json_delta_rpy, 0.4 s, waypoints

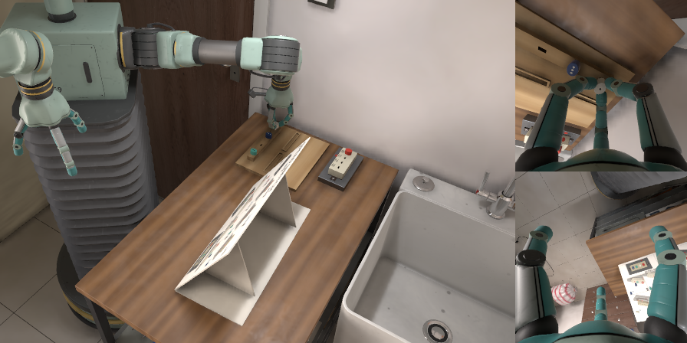R 383 22 1175, 0 0 -100, 0 100 0, 142, tips 0 -82 147, 71 41 147, -71 41 147. L -15 600 908, 0 0 -100, -93 -38 0, 13, tips 0 15 146, 13 -8 146, -13 -7 145. Base. Camera 1175 326 1853, -71 13 -70, 13 99 6

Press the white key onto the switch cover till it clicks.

{"right": {"position": {"x": 0.0, "y": 0.1, "z": 0.0}, "rotation": {"roll": 0.1, "pitch": -0.1, "yaw": 0.0}}, "left": {"position": {"x": 22.2, "y": 24.6, "z": 51.2}, "grip": 0.00, "thumb": {"thumb_x": 0.0, "thumb_y": -9.9, "thumb_z": -4.6}, "index": {"index_x": -14.0, "index_y": 9.0, "index_z": -8.0}, "middle": {"middle_x": 12.0, "middle_y": 5.0, "middle_z": -6.0}}}
